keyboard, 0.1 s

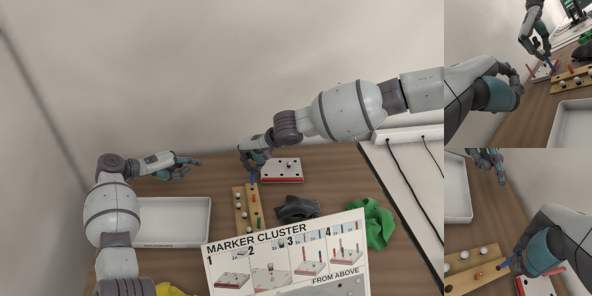R 55 801 783, 1 100 0, -75 0 66, 0, tips 21 44 153, 24 71 155, 9 55 79. L -199 810 771, 42 87 26, -74 49 -46, 0, tips 44 -96 117, 40 -136 150, 8 -50 80. Base. Camera 931, -4 66 75, 100 6 0

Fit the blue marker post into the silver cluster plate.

R> d5 r6 w4
